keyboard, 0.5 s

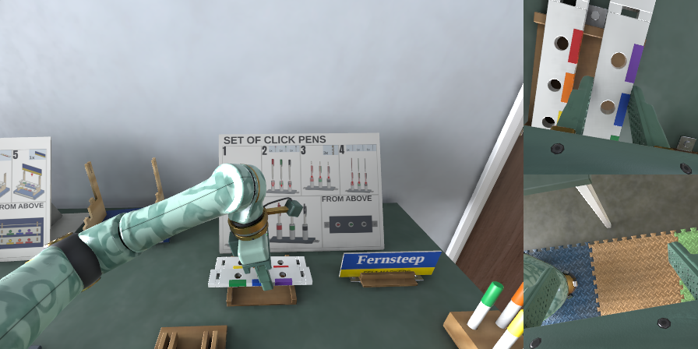R 513 314 -62, -4 91 42, 99 0 11, 110. L 9 399 345, 23 97 1, 3 0 -100, 35. Base. Head 28 27. Camera 455, 0 45 89, 100 0 0

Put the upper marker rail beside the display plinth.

L> a82 r47 w41 q2 x35
